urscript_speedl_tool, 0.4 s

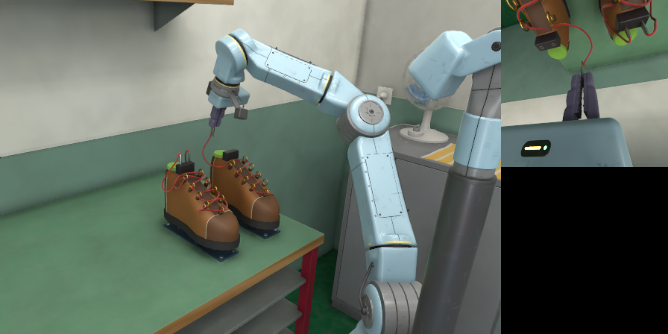R -78 279 1045, -27 93 25, -70 -1 -72, 4. Base. Camera 563, 2 36 93, 100 -5 0

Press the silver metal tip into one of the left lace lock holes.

speedl(in_tool([0.022, -0.106, 0.078, 0.01, 0.21, -0.02]), a=5)
rq_move(255)
set_base([0.000, 0.000, 0.000])
